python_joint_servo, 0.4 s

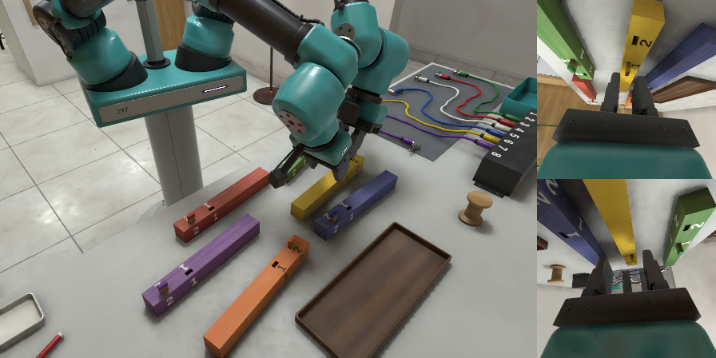R joints -23 68 55 12 62 -90, 733 112 77, -15 46 -88, -95 -31 0, 47. L joints -4 47 88 6 36 -74, 707 170 76, 14 -41 -90, 95 31 1, 22. Camera 1138 -262 489, -66 39 -64, 50 86 1
right.servo_j([-0.394, 1.196, 0.964, 0.201, 1.077, -1.572])
right.gripper.move(0.047)
left.servo_j([-0.072, 0.827, 1.531, 0.113, 0.637, -1.296])
left.gripper.move(0.022)

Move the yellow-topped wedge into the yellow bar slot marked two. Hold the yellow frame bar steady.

right.servo_j([-0.391, 1.241, 0.967, 0.206, 1.030, -1.586])
left.servo_j([-0.069, 0.855, 1.530, 0.117, 0.606, -1.295])
